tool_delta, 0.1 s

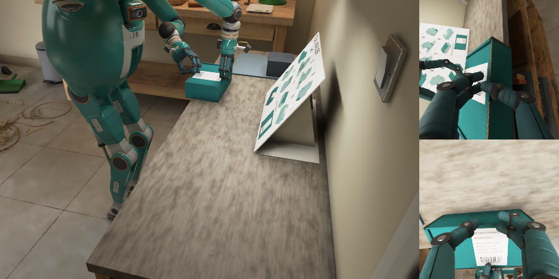R 80 500 1177, -1 100 1, -32 1 -95, 28, tips 0 -24 145, 12 23 147, -12 19 145. L -55 515 1226, 50 51 -70, -58 80 17, 0, tips 0 -5 133, 12 -17 146, -12 -17 147. Base. Camera 1383, 1 57 82, 100 -2 0

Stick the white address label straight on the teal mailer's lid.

R500501504500499500505t500500499i500500500m500511504 L483515510497497500536t500543515i500500500m500501500 B500500500
